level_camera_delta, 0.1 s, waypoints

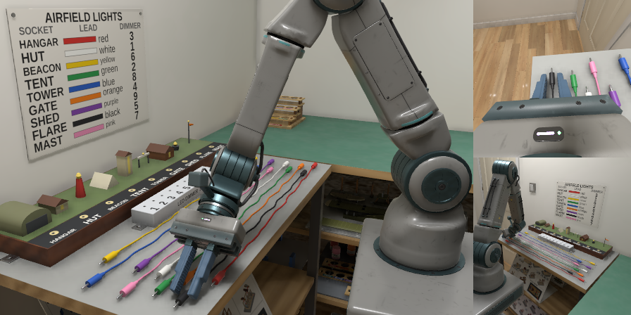R -76 408 597, -33 61 -72, -91 0 42, 20. Base. Camera 426, 0 31 95, 100 0 0

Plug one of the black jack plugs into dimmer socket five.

R500505500502499500500 B500500500
